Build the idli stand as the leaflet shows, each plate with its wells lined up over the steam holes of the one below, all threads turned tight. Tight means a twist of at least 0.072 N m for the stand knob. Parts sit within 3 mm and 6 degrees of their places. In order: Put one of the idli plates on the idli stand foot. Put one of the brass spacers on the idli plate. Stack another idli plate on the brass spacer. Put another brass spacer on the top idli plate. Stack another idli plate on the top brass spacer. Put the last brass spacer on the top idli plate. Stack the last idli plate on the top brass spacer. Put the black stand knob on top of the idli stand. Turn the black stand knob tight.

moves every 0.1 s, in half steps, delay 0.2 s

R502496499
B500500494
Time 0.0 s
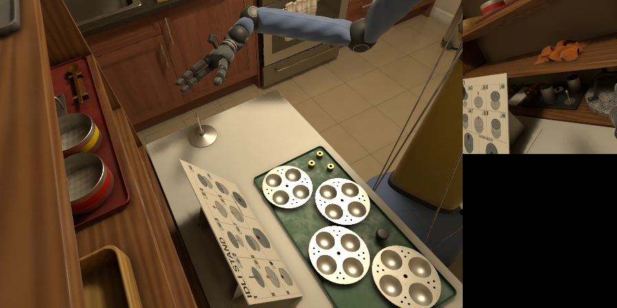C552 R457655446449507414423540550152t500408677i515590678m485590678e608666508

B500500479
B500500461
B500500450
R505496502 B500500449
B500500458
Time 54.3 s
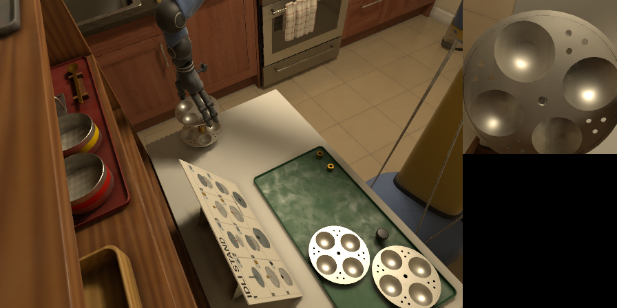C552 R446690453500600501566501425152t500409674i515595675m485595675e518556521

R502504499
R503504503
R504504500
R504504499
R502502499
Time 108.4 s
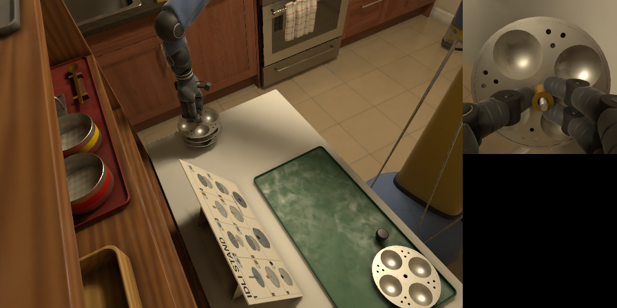C552 R445697452504600496471498404008t500483676i515513678m485514678e517559518

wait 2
Rt500506498i500495498m500494498
Rt500499500i500499500m500499500
Rt500498500i500502500m500501500
Rt500497500i500503500m500503500
Rt500497500i500504500m500504500
R504492500t500492500i500510500m500509500
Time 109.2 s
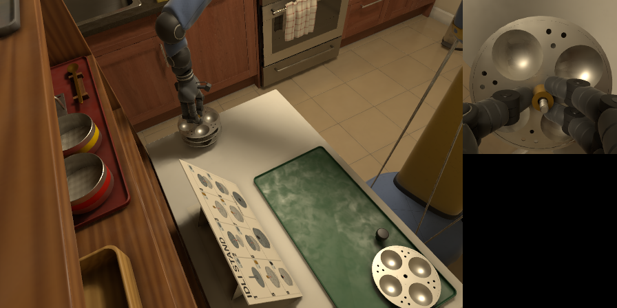C552 R445698452504600496471497404011t500481676i515514678m485515678e516559518

R504472499t500484500i500519499m500519499
R507448495t500477501i500526500m500528499
R519434482498492501500t500473500i500527500m500528499
R537438468500484500500t500472500i500528500m500526500
R560464444500482500500t500472500i500527500m500525501
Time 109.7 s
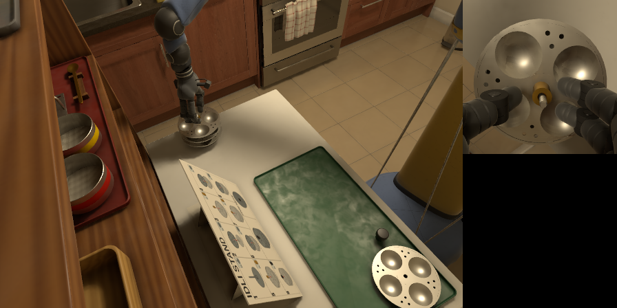C552 R446693452503600496471497404044t500466676i515532678m485533678e517558520

R578494425500482500500t500471500i500527500m500526501
R586512417501482502500t500481500i500521500m500523500e485506473
R586514417500482500500t500489499i500515499
R586510417500482500500t500494499
R589510420500482500500i500504500
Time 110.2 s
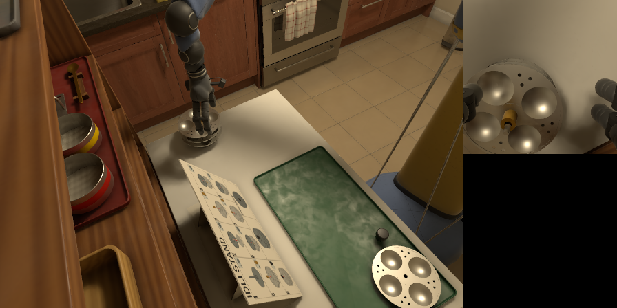C552 R461687437502600497486497401126t500424677i515572679m485573679e517556520

R588512418500482500500t500497500
R586512417500482500500t500499500e481518452
R584512418500482500500t500501500e480514448
R586512417498482501500t500501500e480518443
R588514416498482501500e480522439
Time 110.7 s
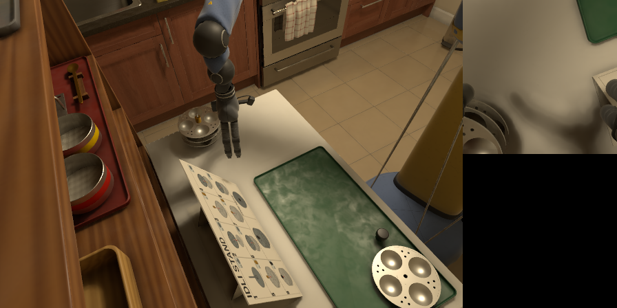C552 R483691415502600498502498400139t500418676i515580678m485579678e513559511

R587512419500482500500e481524434
R587512419500482500500e481522428
R587512419500482500500e482524427
R587512419500482500500e484524420
R585514420500482500500e487528417
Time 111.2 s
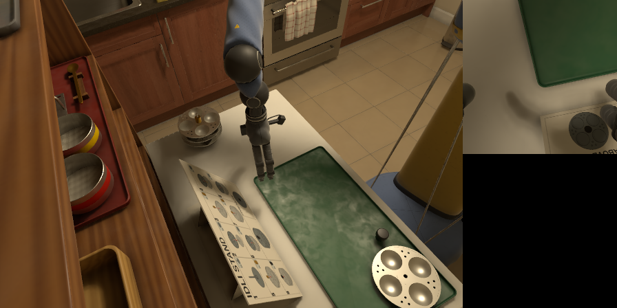C552 R504695394502600498519498402138t500419676i515580678m485580678e507564494

R587514419500482500500e489528412
R587512419500482500500e492528409
R587512419500482500500e496528407
R587514419500482500500e499528404
R587512419499482503500e504528400
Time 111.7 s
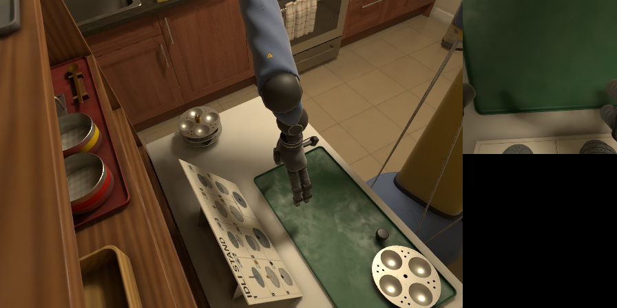C552 R526699372502600499534498406138t500419676i515580678m485580678e503570470

R585512420499482503500e508526398
R585512420500482500500
R585514420500482500500
R587514419500482500500
R587514419500482500500e528526390
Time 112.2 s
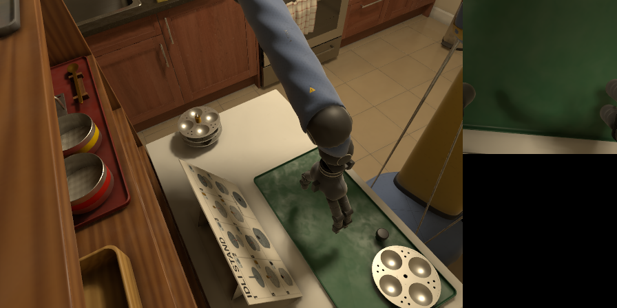C552 R547703351501600499549499413138t500419676i515580678m485580678e504577443

R585512420501482502500e531520391
R585512420501482502500e538524393
R587512419500482500500e543524395
R585512420498484501500e545520401
R578512425498484501500
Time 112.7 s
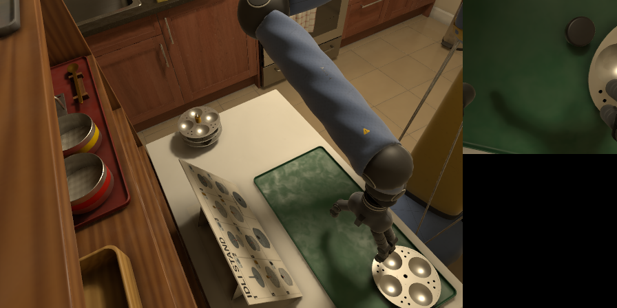C552 R569708329501600500563500422138t500419676i515580678m485580678e512584413

R571510434500486500500
R557508448500488500500e537494425
R545504461498492501500e528472433
R524500478498496501500e513476463
hold
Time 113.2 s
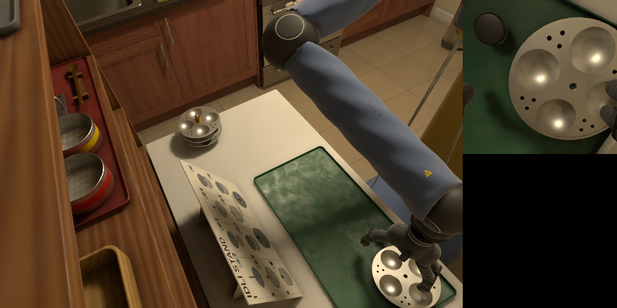C552 R588711311501600501573500432138t500419676i515580678m485580678e524587389

hold
hold
hold
R504498499
hold
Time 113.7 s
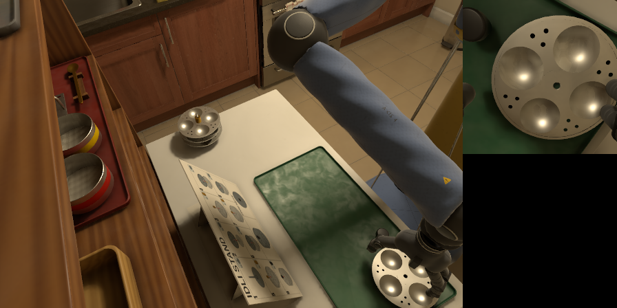C552 R590711308500600500574500433138t500419676i515580678m485580678e525584384

R503500497
hold
hold
hold
Ri500506499m500506499
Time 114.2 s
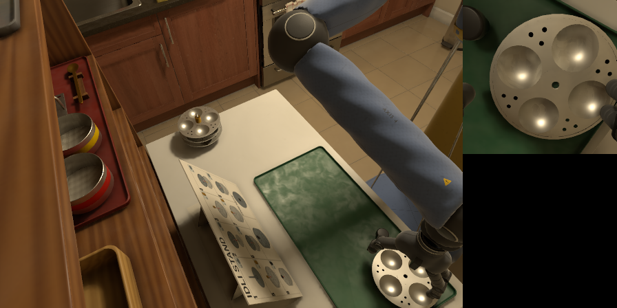C552 R590712308500600500574500433138t500419676i515580678m485580678e525584384

R503498501i500515495m500515495
Ri500518493m500518493
Ri500517493m500517493
Ri500513494m500513494
Ri500509496m500509496
Ri500507497m500507497
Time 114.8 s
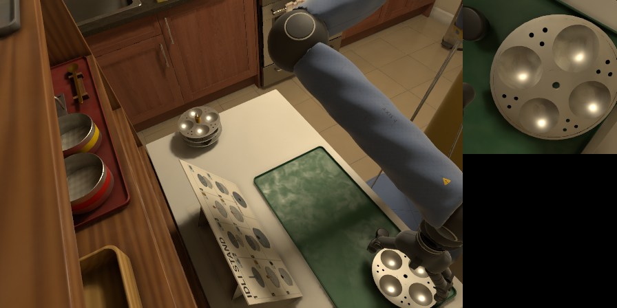C552 R590712308500600500574500433152t500419676i515599672m485599672e525584384

Ri500506497m500505498
Ri500506497m500505498
Ri500505497m500505498
Ri500504498m500505498
Ri500504498m500505497
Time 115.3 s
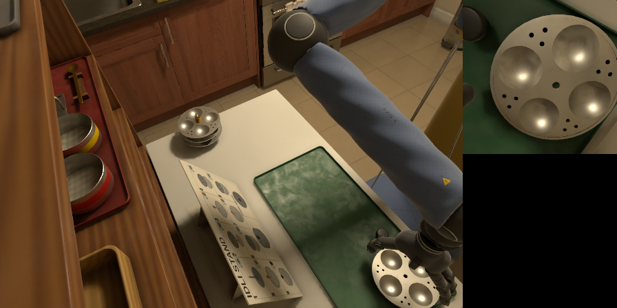C552 R590712308500600500574500433152t500419676i515610667m485609667e525584384

Rm500505497
Ri500504498m500505496
Ri500504498m500504497
R501498502i500504498m500504498
Ri500504497m500502499
Rm500502499
Rm500501499
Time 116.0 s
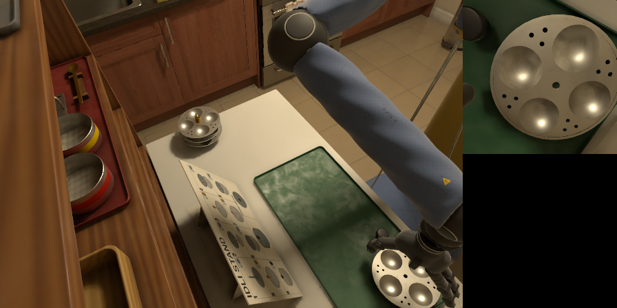C552 R590712308500600500574500433152t500419676i515618662m485618661e525584384

hold
R503504501501498502500
R504516505
R504526505501500502500
R501530504
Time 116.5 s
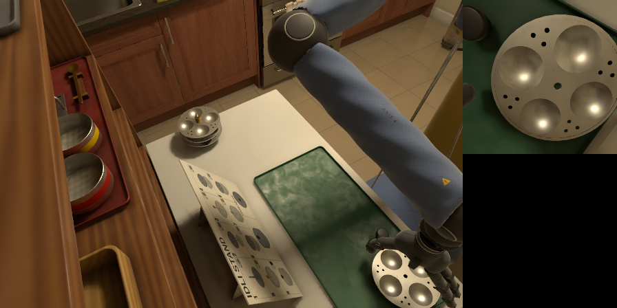C552 R590713308500600500575500434152t500419676i515621660m485621660e525585384

R502526499
R502522499
R504518499
R506514500
R507510497
